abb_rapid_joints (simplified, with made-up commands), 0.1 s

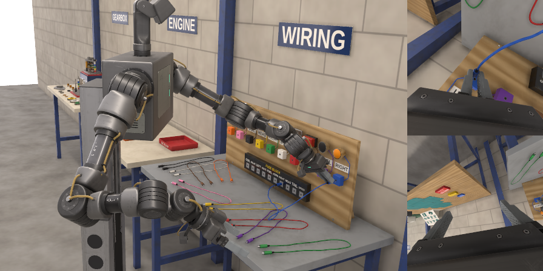R joints -18 37 33 115 -58 -20 52, 448 -475 232, 80 22 -57, -27 96 0, 110. L joints 59 9 -66 55 -26 -58 125, 778 132 208, 69 15 -70, -54 75 -37, 12. Torso joints 937. Base. Camera 479 -1631 865, -12 96 -27, 99 13 3
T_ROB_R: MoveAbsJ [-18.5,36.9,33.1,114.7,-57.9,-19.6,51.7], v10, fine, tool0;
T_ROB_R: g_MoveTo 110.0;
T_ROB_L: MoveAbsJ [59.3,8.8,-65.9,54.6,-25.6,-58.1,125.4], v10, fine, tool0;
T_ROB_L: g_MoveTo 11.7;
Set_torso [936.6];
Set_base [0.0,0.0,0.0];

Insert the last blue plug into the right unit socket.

T_ROB_R: MoveAbsJ [-18.5,37.0,33.1,114.6,-57.9,-19.6,51.6], v10, fine, tool0;
T_ROB_L: MoveAbsJ [59.8,9.3,-67.0,53.6,-24.0,-57.3,124.6], v80, fine, tool0;
T_ROB_L: g_MoveTo 0.0;
Set_base [-0.2,0.0,0.0];
